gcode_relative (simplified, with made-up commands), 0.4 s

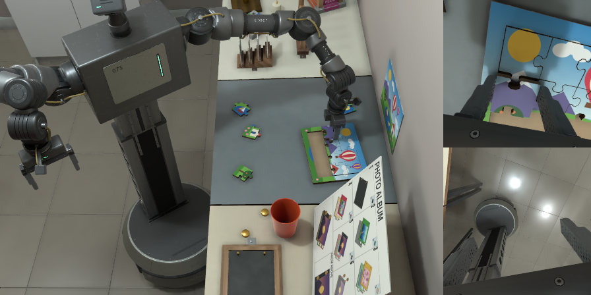R 413 -367 1419, 0 0 -100, 0 -100 0, 110. L 388 644 933, 0 0 -100, 91 -42 0, 56. Base. Camera 1416 -296 2557, -57 25 -78, 49 87 -8

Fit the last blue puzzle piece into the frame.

T2 G91 G1 X0.2 Y-0.1 Z-1.0 A0.0 B0.0 C0.0 S49.7
